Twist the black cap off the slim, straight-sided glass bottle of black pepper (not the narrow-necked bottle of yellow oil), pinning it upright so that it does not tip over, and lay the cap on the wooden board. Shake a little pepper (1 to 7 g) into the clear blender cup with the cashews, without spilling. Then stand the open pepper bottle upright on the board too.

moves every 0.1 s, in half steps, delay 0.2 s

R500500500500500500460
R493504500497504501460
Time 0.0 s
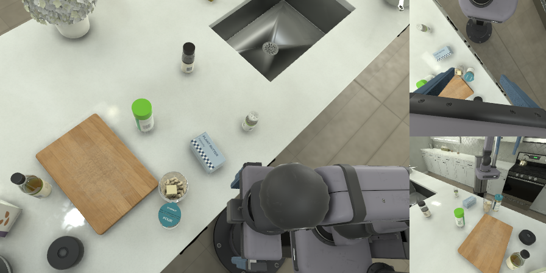C568 R531644260500600500498500400128e603598265

R481510504492512502460
R463520508484524502489
R442532514477538501500
R425540521471550504500
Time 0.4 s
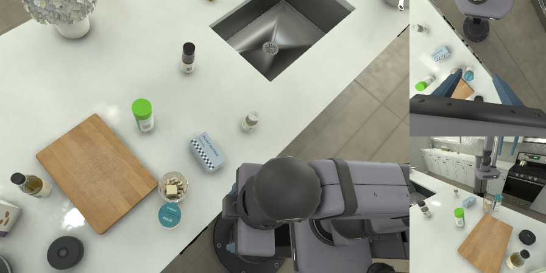C568 R529645261499600497494497400086e602598265

R413544532465560505500
R409542545464566507500
R408540556464568507500
R415536568464566507500
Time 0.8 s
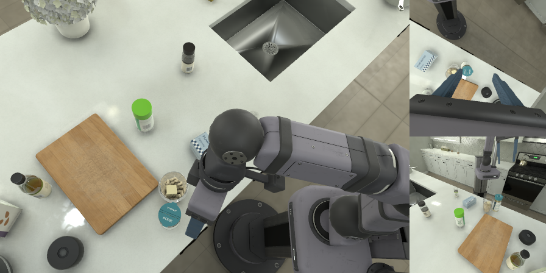C568 R511655267491596474454473415084e592600268

R421532577466566508500
R429528587468564507500
R439524594469562506500
R446524601469562506500
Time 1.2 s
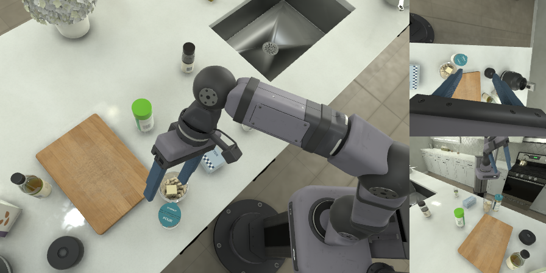C568 R493662282469586459423452457084e584603277

R455524605471560507500
R466522610472556505500
R475522611472554505500
R482522616474554506500
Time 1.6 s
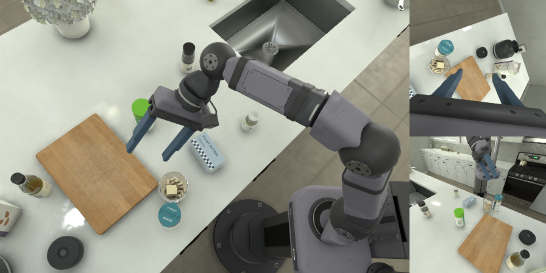C568 R482668305447575459417445507084e580607286

R489524616477554506500
R497524614477552506500
R504524614477550506500
R515524617477548506500
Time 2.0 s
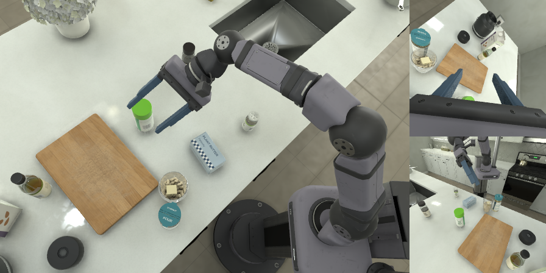C568 R479673330430565470431448550084e580611295

R524526613477548506500
R530528612477546506500
R533528612478546507500
R538528611478546507500
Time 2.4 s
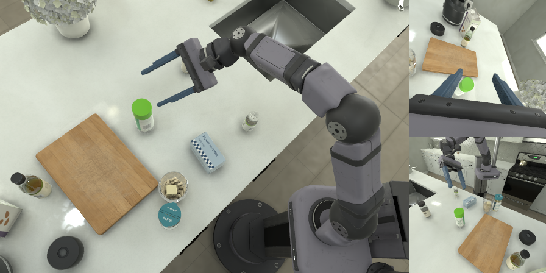C568 R483678355419557487457458580084e581615304

R546530606479544505500
R554532602481544506500
R560534597481544506500
R565534593480542508500
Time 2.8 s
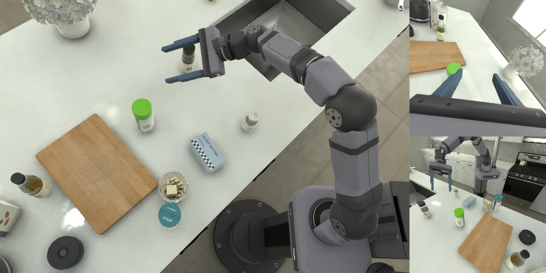C568 R492685379415553505488471595084e584619311

R569536591480542508500
R572538590481540506500
R571540584481538506500
R561550573484534506500
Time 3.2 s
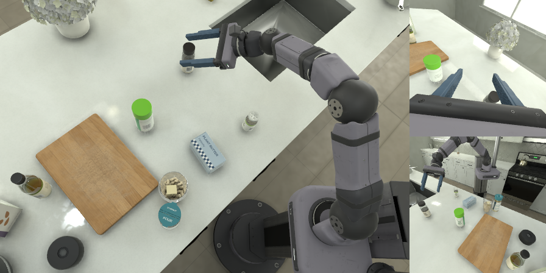C568 R507693399417550525521487597084e589622317

R547564559489528505500
R530580537493520503500
R515594520496510502500
R507596507
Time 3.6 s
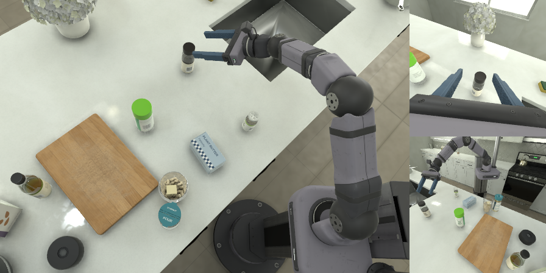C568 R519705414422550538543499590084e592629324

R503586502500502500500
R502566501
R498544499
R498524499
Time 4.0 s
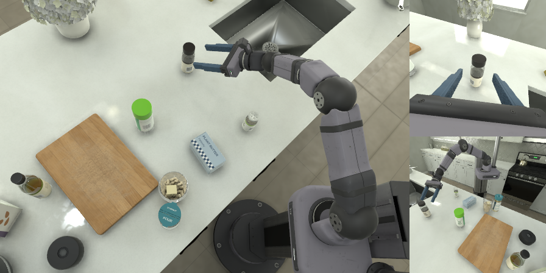C568 R520725416423550539546501589084e591640330

hold
hold
hold
R500500500
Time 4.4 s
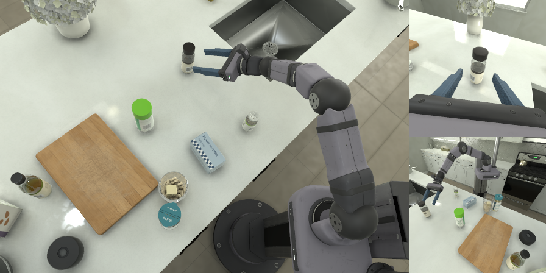C568 R520729416423550540546500589084e590644332

R499502502
R492506504
R483510508
R471518514
R459524521
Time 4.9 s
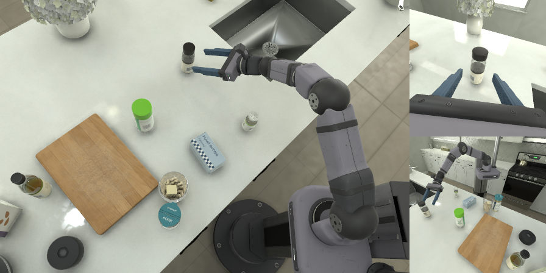C568 R520730416423550540546500589084e590645332

R451530525
R450532527
R455528523
R465522520
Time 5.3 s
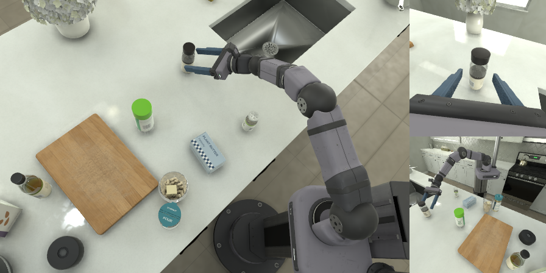C568 R511735420423550539546500589084e586654334

R477516513
R486510507
R492504504
hold
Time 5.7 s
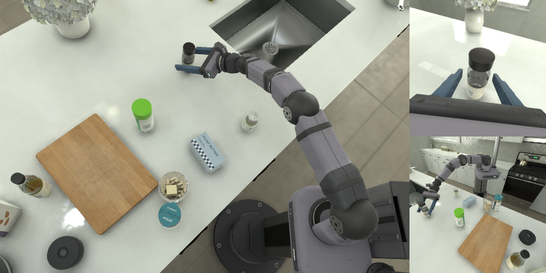C568 R503740424423550539546500589084e582666335

hold
R500500500500500500460
R500500500500500500460
R500500500500500500460
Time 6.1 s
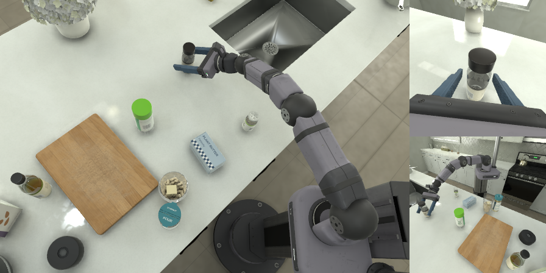C568 R502741425423550540546500589084e581668335

R503500499501500498460
R503498499500500500490
R500490500500500500490
R499478502500500500490
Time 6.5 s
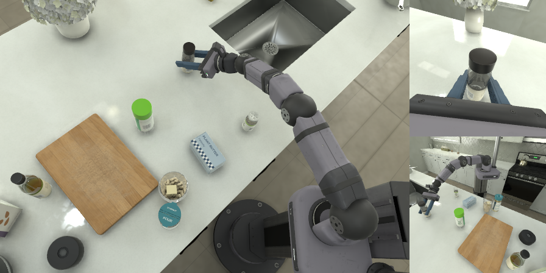C568 R502741425423550540546500589047e581667335

R498464499
R501458498
R500462500
R500474500
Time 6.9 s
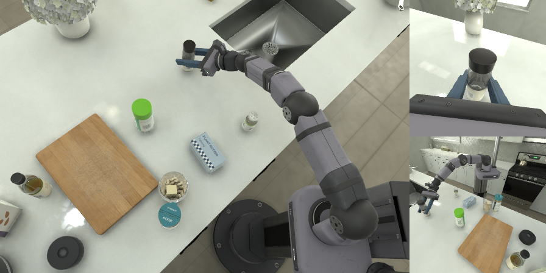C568 R502736425423550540546500589047e582664334

R500488500
hold
hold
R497502486500492500500
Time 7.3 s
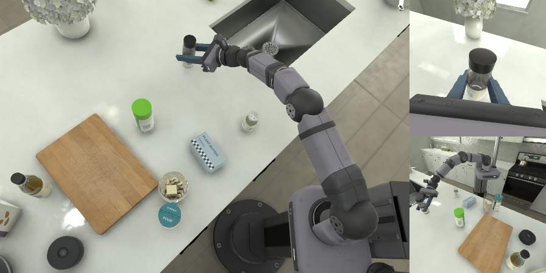C568 R502731425423550540546500589047e582659334

R494502467501482498500
R492502441503470499500
R493502418504458498500
R497506394502446497500
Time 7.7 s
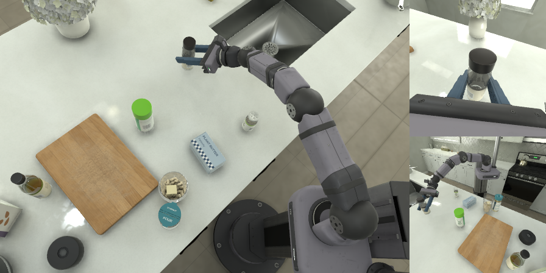C568 R502731422421550535540499592047e582659334

R503506381501438498500
R515504375498438499500
R527502375497440501500
R533504384497444501500
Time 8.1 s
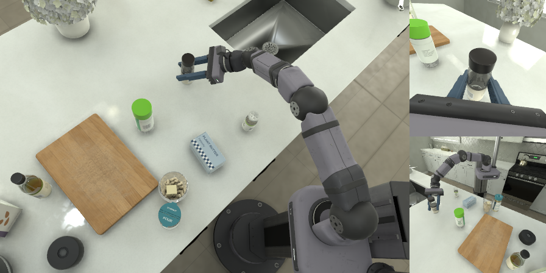C568 R501732400414551505503497600047e584658334

R537510399496450499500
R532518425496462499500
R524526446494474501500
R513530470497486501500
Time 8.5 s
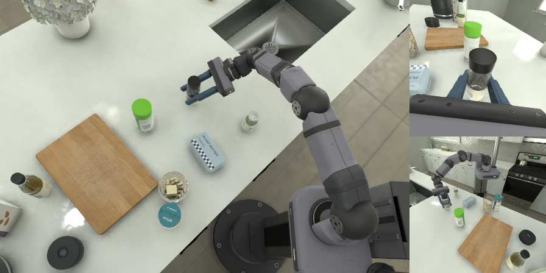C568 R507733376420551469463498593047e585659335

R505528489
R502520497
R500512500
hold
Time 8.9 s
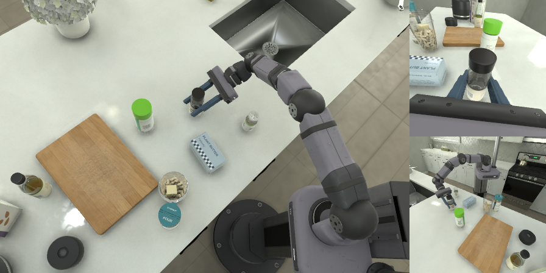C568 R511739368424550459452500588047e585664336

hold
R500500500500500500533
hold
hold
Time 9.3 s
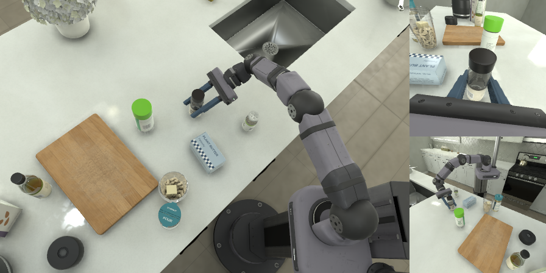C568 R511741368424550459452500588047e585665336

hold
hold
R505494503
R514486507
R525474512
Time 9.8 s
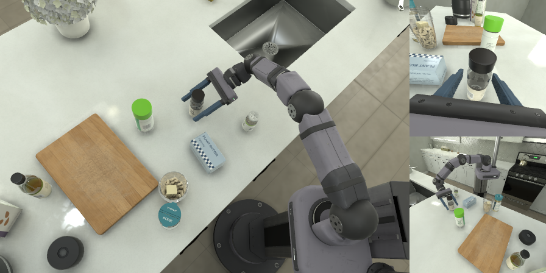C568 R511741368424550459452500588080e585665336

R534464518
R542452524
R549444528
R551444528
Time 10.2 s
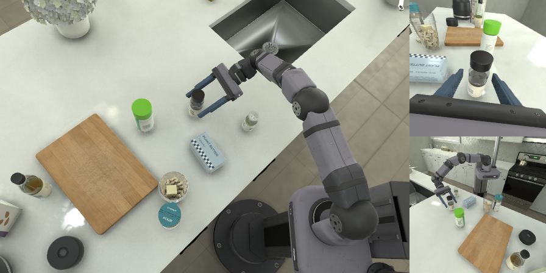C568 R516736371424550459452500588080e588662336

R551444525498500499500
R543454519494500491500
R528464509491502482500
R511482495488506468500
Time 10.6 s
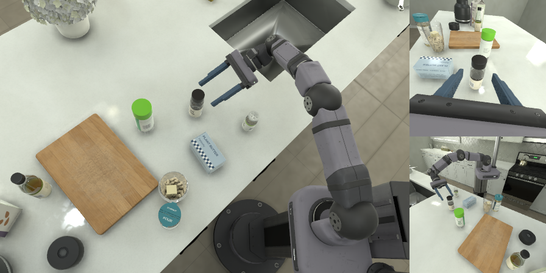C568 R527723377424550459453500588080e594657337

R497496483486510457500
R486506474484516445500
R479510471484522438500
R476508474491528436500
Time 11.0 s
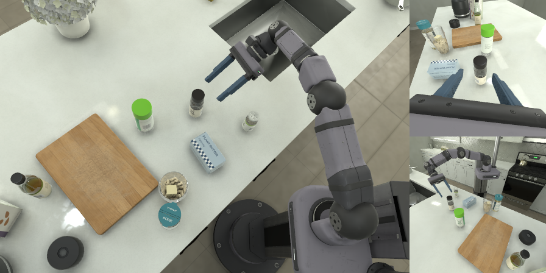C568 R530718376435563457459518589080e593652335

R480504479498532436460
R480494486504538440460
R480486494513542446460
R478478497519544450477
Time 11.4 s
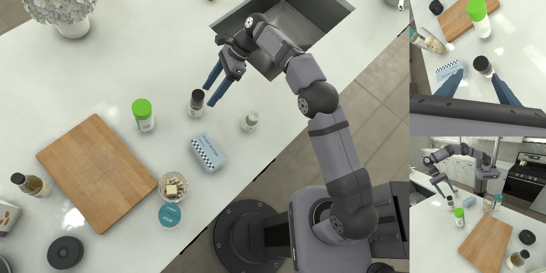C568 R526720371462584462492538592080e582644329

R477470501525546456500
R477466506525544466500
R480468508524538475500
R486476507518528484500
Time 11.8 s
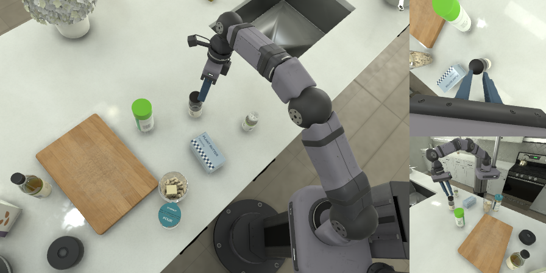C568 R521715370488598483534520592027e572636319

R489484505514518490500
R494492501
R498496499501502498500
R500500500
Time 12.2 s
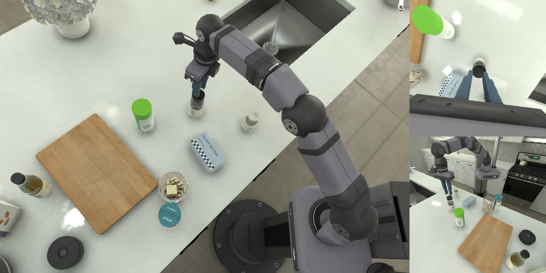C568 R517710372499600499555501583027e567634314

hold
hold
hold
R502502501
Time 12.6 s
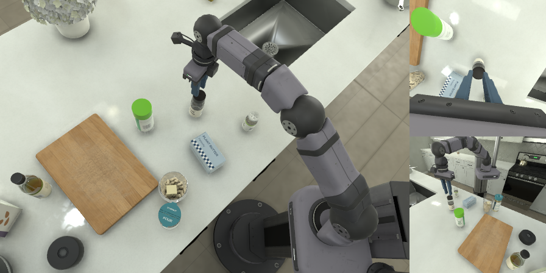C568 R517709372500600500556500583027e567634314

R503514502
R505526503
R505536503500502500500
R505540503
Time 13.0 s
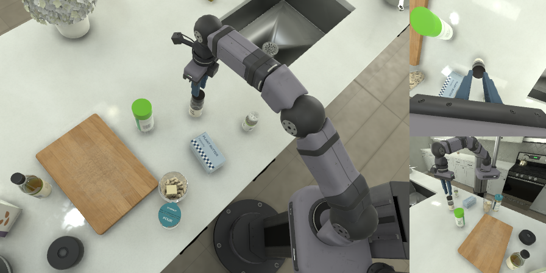C568 R517711372500600500556500583027e567635314

R503534502
R501522503
R500518500
hold
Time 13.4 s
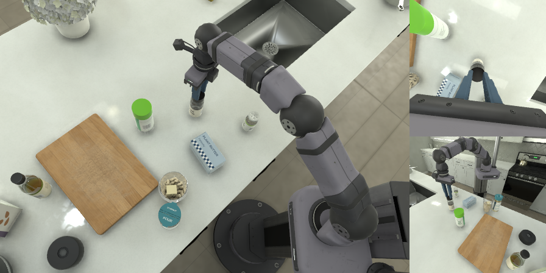C568 R518717373500600500557500582028e567635315

hold
R502532497497500498500
R503544495495500494500
R503548495495504494500
R503550495493506495500
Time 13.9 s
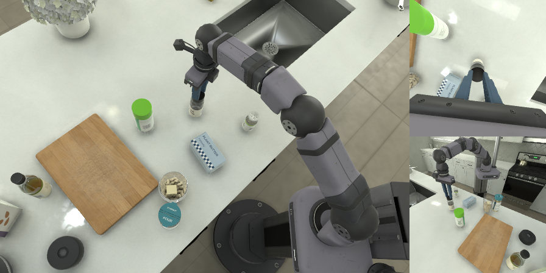C568 R518717373499600501557500582028e567636315

R505564493492496494500
R506576492492478494500
R494506505498500499500
R493506507498510499500
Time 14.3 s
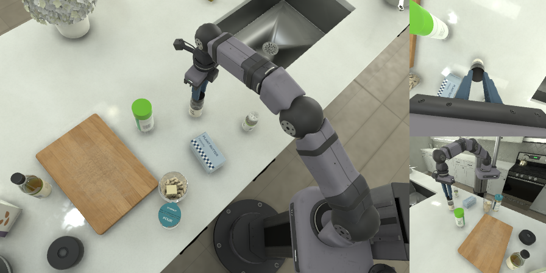C568 R518718373500600500557500582028e566638316

hold
hold
hold
hold
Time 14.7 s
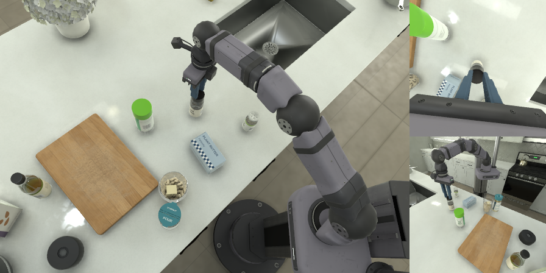C568 R517717374500600500556500583028e566638316

R500500500
R501494498
hold
hold
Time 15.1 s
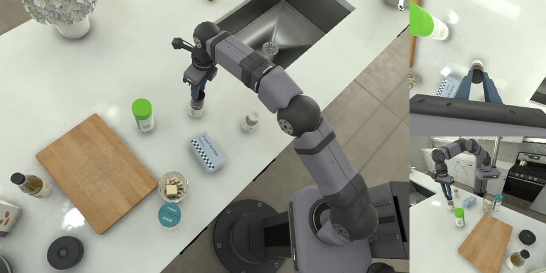C568 R517717374500600500556500583028e566638316

hold
hold
R502500497
R505504493
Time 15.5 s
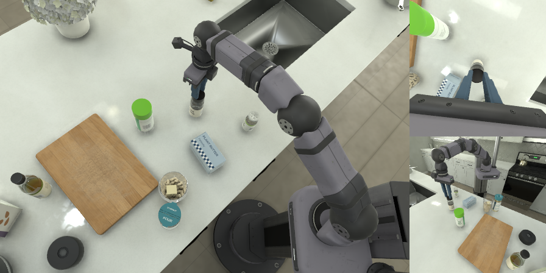C568 R518717373500600500556500583027e566637316

R505516493
R502530497498500496500
R502538497
R502546497495500497500
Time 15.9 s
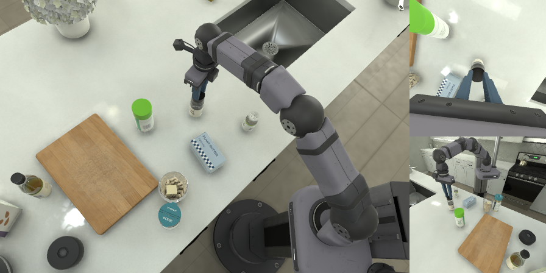C568 R518717372500600500556500583027e567636315

R502546497495504497500
R502550497
R503562495492494494500
R505576493490478493500
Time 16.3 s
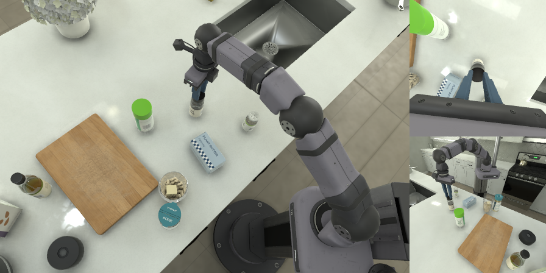C568 R518717373500600500557500582027e566637315

R505578493492442494500
R493506507498506499500
hold
hold
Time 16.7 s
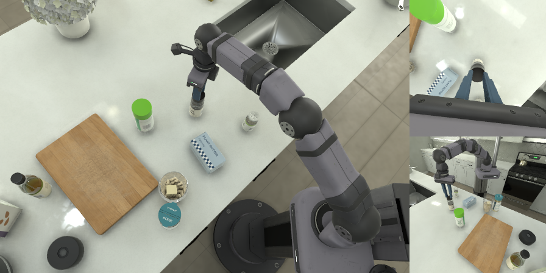C568 R518717372500600500539500592027e566638316

R502508497500500500500
hold
hold
R500504500
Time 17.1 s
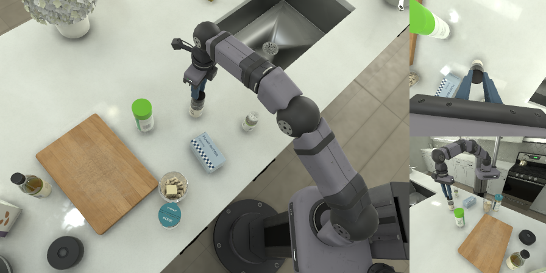C568 R517717373500600500554500584027e566639316

R501498498
R501494498
hold
hold
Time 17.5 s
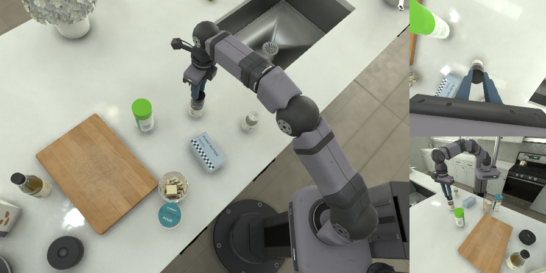C568 R517717373501600499554500584027e566638316

hold
hold
R504502498
R506506495502500501500
R506518495500500500500
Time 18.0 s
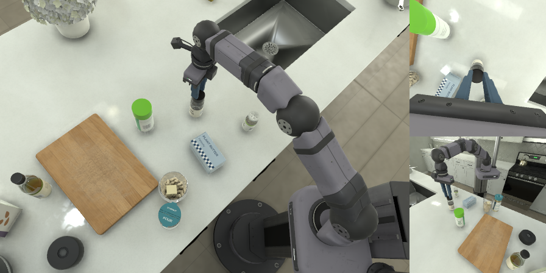C568 R517717373501600499554500584027e566638316

R503530495
R503538495495500497500
R503546495
R503548495493504495500
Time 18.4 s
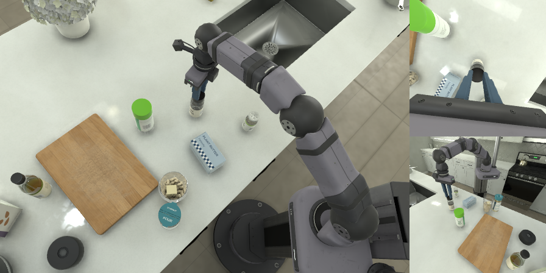C568 R518717373500600500554500584027e567636315

R505550493
R505564493495494494500
R506576492493478493500
R494506505500500500500
